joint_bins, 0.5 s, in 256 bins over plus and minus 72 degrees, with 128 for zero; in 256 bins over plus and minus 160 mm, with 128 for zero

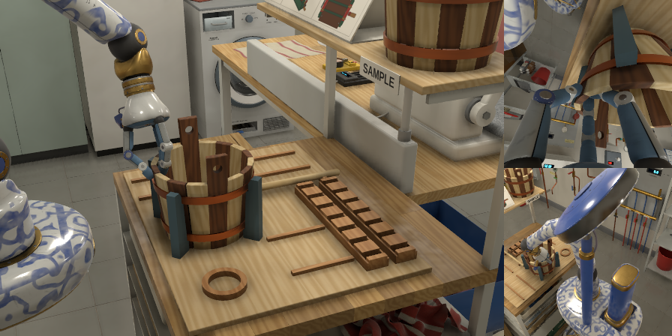R joints -45 5 -22 129 -29 58 46, 371 18 1046, 5 -46 -89, 99 -6 9, 6, tips 0 -18 147, 7 4 144, -6 5 144. Torso joints 573. Base. Camera 171 -1031 1565, 31 84 -44, 93 -36 -2

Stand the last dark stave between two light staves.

128 128 128 128 128 128 128 16 128 110 137 131 138 131 123 141 134 128 128 128 128
